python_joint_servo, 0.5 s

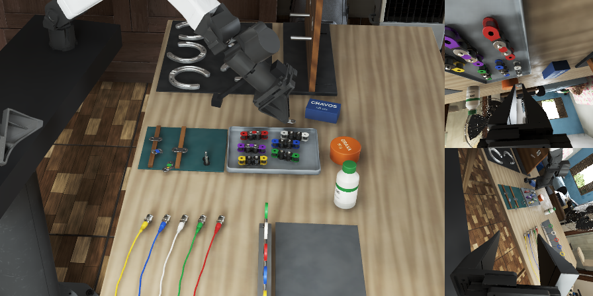R joints -17 -78 164 51 45 98, 218 -191 195, 67 53 -52, 72 -32 61, 75. L joints 20 54 66 16 111 13, 650 137 65, 73 11 -67, -6 99 9, 13. Camera 835 -1192 1004, -19 77 -61, 97 24 0
right.servo_j([-0.303, -1.363, 2.864, 0.892, 0.793, 1.703])
right.gripper.move(0.075)
left.servo_j([0.353, 0.941, 1.153, 0.278, 1.930, 0.225])
left.gripper.move(0.013)

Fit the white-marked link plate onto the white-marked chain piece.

left.servo_j([0.340, 1.031, 1.055, 0.292, 1.929, 0.207])
left.gripper.move(0.011)
